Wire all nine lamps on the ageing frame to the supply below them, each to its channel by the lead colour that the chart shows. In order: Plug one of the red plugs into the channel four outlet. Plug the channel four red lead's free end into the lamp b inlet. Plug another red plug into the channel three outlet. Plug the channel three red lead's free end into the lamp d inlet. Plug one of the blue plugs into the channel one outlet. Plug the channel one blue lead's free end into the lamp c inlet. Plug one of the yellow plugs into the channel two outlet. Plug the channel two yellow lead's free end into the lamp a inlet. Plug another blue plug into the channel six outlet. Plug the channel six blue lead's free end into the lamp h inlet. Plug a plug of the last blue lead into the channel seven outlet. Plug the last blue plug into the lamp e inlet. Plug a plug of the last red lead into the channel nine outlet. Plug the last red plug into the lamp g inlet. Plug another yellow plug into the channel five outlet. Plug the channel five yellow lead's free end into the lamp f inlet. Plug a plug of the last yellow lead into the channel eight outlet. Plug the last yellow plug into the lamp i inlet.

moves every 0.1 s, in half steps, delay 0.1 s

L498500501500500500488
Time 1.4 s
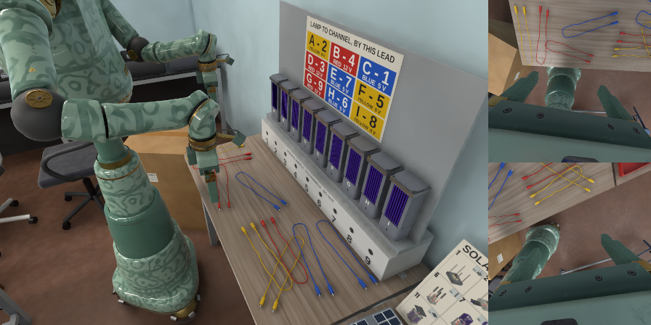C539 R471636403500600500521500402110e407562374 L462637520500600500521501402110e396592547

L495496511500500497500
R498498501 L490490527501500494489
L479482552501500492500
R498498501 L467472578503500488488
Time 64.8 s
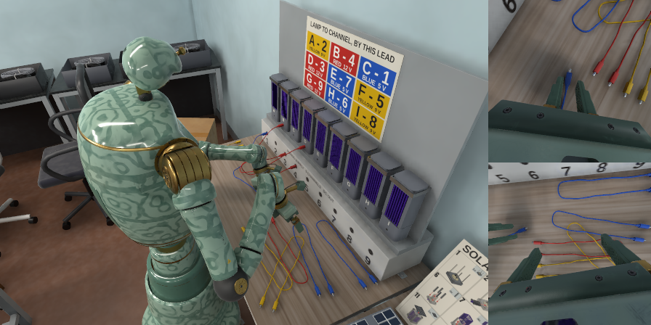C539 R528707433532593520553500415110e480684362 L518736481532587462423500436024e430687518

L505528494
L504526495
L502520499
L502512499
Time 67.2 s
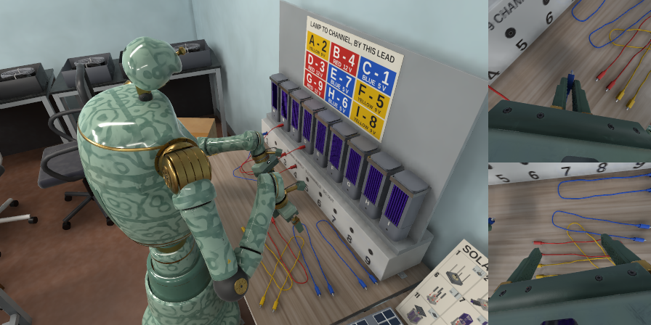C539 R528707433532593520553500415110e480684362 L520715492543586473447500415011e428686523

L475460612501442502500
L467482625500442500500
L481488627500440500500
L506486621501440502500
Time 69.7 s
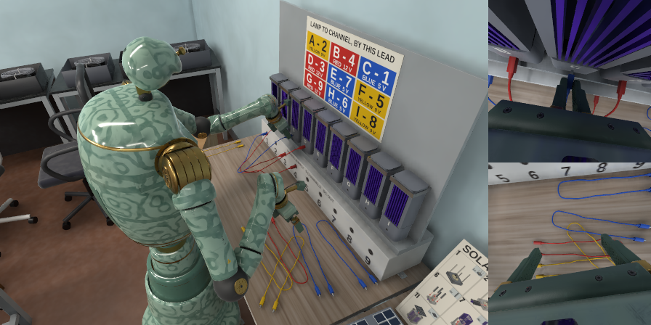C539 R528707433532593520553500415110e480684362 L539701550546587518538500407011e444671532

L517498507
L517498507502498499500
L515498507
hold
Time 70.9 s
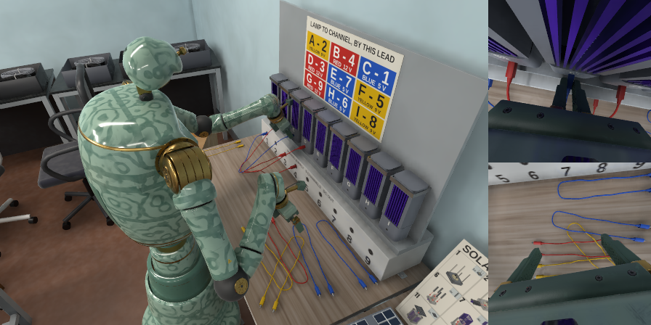C539 R528707433532593520553500415110e480684362 L541701551546587519538500408011e446670532

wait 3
L499498498
hold
hold
L497498500
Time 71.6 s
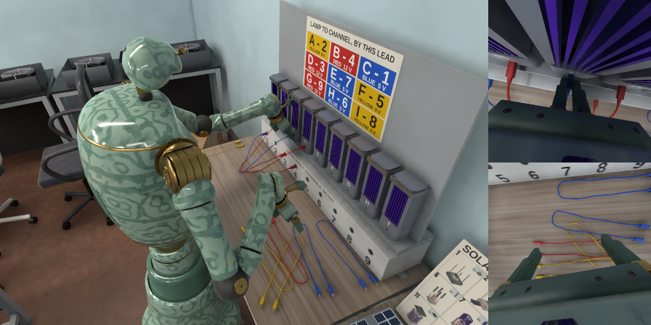C539 R528707433532593520553500415110e480684362 L541701551545587519539500408011e446670531

L497498500500500500516
hold
hold
hold
hold
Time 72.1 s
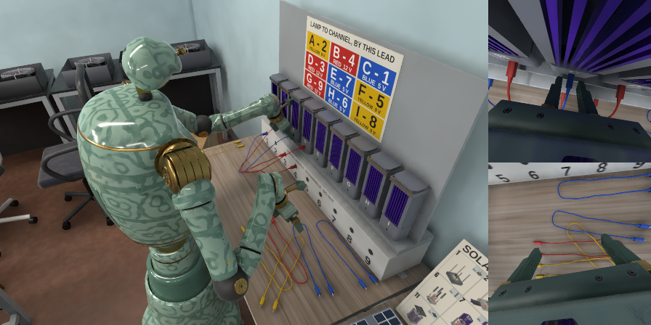C539 R528707433532593520553500415110e480684362 L540700551545587519539500408027e446670531

L493496497
L481488494
L459480490
L433474486
L406486494500502500500
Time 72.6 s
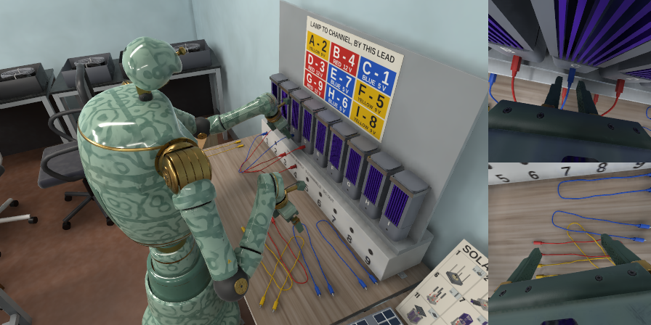C539 R528707433532593520553500415110e480684362 L534697549546587519538500408027e440676531

L385506509
L377522525498502501500
L377532537
L392536559500502500500
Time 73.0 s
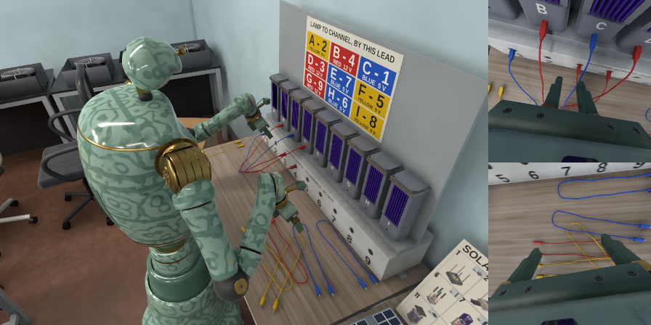C539 R528707433532593520553500415110e480684362 L513698551546587519537500407027e425685531

L411536582500502500500
L430530605500504503500
L441524619
L445526619500502500500
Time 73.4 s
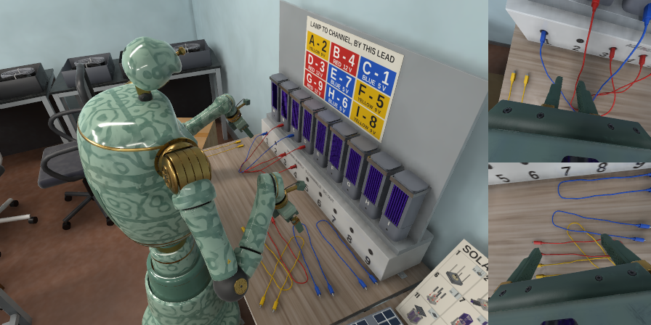C539 R528707433532593520553500415110e480684362 L494705567546587518535500406027e405687539

L444534610
L440554595502502499500
L438578582
L450588564500502500500
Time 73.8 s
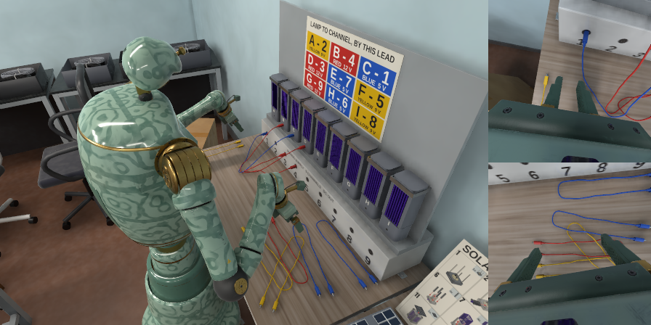C539 R528707433532593520553500415110e480684362 L480716593547587517533500406027e392683548

L467586546500502500500
L486570528
L501548512
L507526503
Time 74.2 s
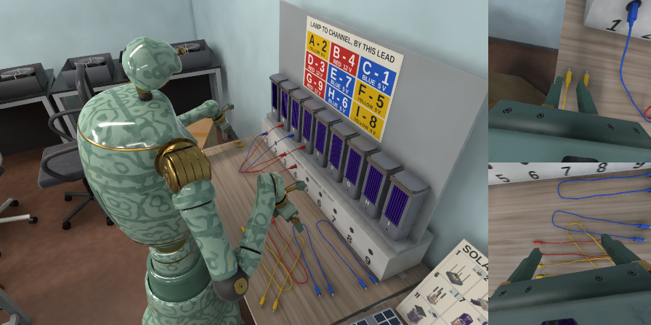C539 R528707433532593520553500415110e480684362 L474732602547587516532499405027e392683548

hold
hold
hold
hold
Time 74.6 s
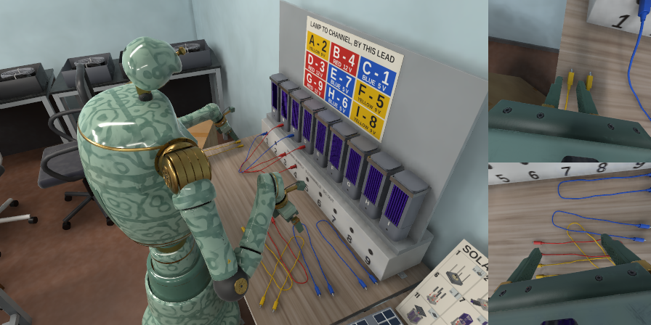C539 R528707433532593520553500415110e480684362 L474734602547587516532500405027e393683547

hold
hold
L500500497
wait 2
L501500502500500500497
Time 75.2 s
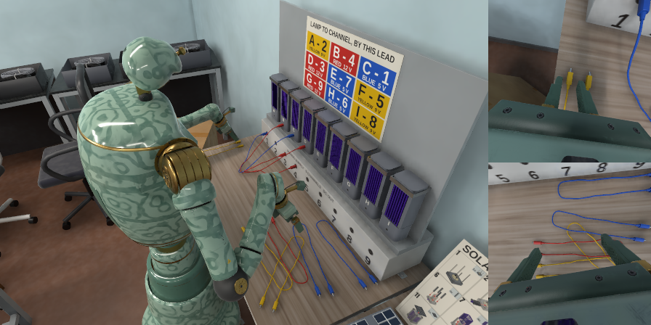C539 R528707433532593520553500415110e480684362 L475734602547587516532500405027e393683547

L508514501500496500500
L514526502500492500500
L511530502
L506526501
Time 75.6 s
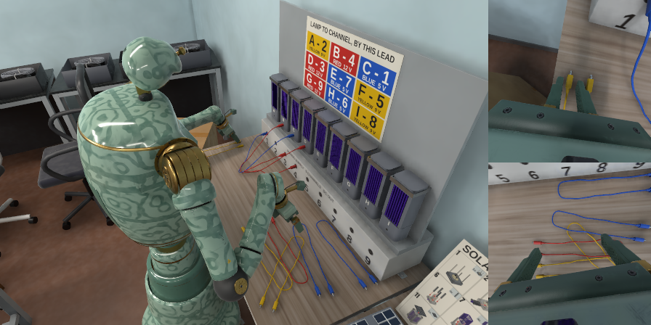C539 R528707433532593520553500415110e480684362 L477739602547587518536500407024e396684546

L503520500502498499500
L503512500
hold
L500508500
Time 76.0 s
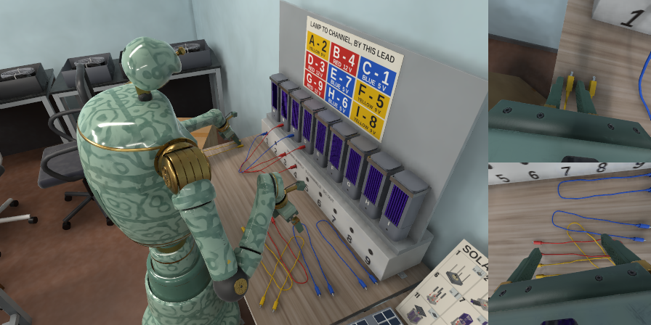C539 R527707433532593520553500415110e480684362 L477741603547586519537500407024e397684546

L500508500498500501485
hold
hold
hold
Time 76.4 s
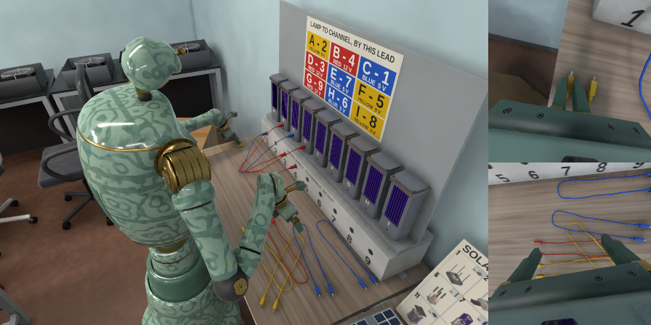C539 R527707433532593520553500415110e480684362 L477741603547586519537500407011e397684546

L500508497500500500494
L500508497500500500494
L500508497500500500495
hold
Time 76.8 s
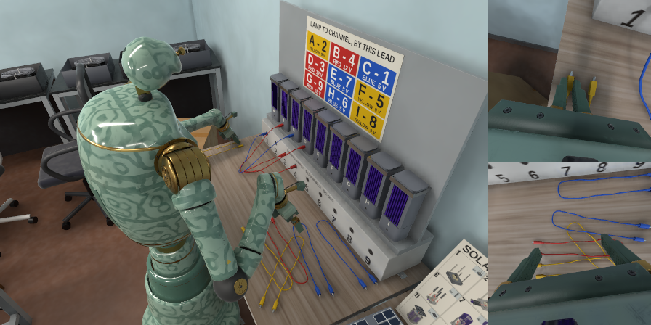C539 R527707433532593520553500415110e480684362 L477741603547586519537501407011e397684546

hold
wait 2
L502492499
L502474496e500500500
L507440493e496498501
